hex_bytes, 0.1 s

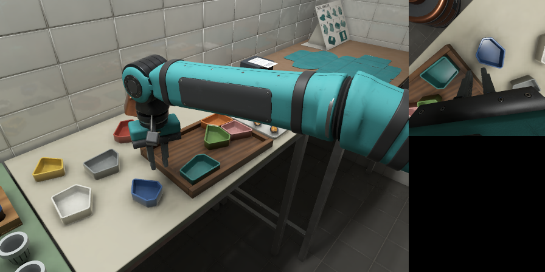R -111 457 546, 1 100 0, -94 1 -35, 20. Camera 539, 0 57 82, 100 0 0

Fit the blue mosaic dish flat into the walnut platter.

84A8F582F7FB7E78A0D10
